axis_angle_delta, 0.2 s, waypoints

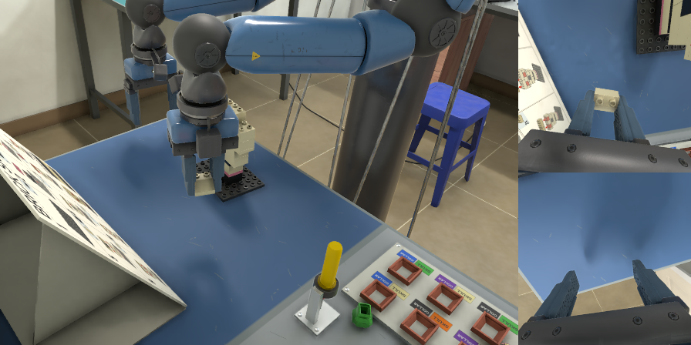R 340 -291 58, 0 0 -100, 99 -16 0, 80. L 450 21 108, 0 0 -100, -91 42 0, 31. Base. Camera 785 457 539, -58 -55 -59, -72 69 7

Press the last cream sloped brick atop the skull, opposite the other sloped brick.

right position: 0.0 0.0 0.0
left position: -3.8 -1.4 3.3; rotation: 0.06 0.11 0.99 4.0; gripper: 0.0
base: 0.0 0.0 0.0
